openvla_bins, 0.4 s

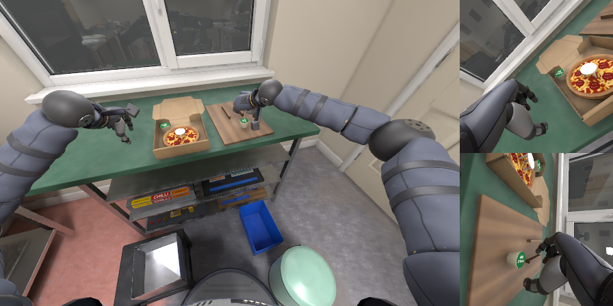R 70 -172 669, 26 11 96, -92 -28 28, 37, tips 15 11 124, 15 83 126, 6 43 74, -10 40 66, -21 39 59. L -346 -65 526, -10 56 82, 20 82 -54, 28, tips 15 -17 124, 15 -77 125, 6 -44 74, -10 -40 66, -21 -39 60. Base. Head 0 46. Camera 443, 0 -70 -72

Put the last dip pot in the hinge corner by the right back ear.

122 132 126 128 128 128 100 128 128 128 128 128 128 128 128 128 128 128 128 128 128 128 124 135 119 129 127 111 75 128 128 128 128 128 128 128 128 128 128 128 128 128 128 128 128 128 128 128 128
